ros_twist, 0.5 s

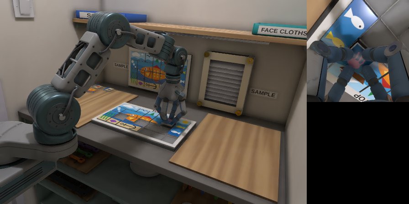R 524 -336 50, 0 0 -100, 3 100 0, 28, tips 0 -24 155, 23 0 155, 0 23 155, -24 0 155. Base. Camera -266 -631 455, 84 40 -37, 45 -89 6

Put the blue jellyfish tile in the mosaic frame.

twist: {linear: {x: -0.002, y: 0.000, z: -0.019}, angular: {x: 0.00, y: 0.00, z: 0.00}}
gripper: {position: 0.026}
thumb: {thumb_x: 0.000, thumb_y: -0.032, thumb_z: 0.010}
index: {index_x: 0.040, index_y: 0.000, index_z: 0.016}
middle: {middle_x: 0.000, middle_y: 0.040, middle_z: 0.016}
ring: {ring_x: -0.042, ring_y: 0.000, ring_z: 0.018}
cmd_vel: {linear: {x: 0.000, y: 0.000}, angular: {z: 0.000}}
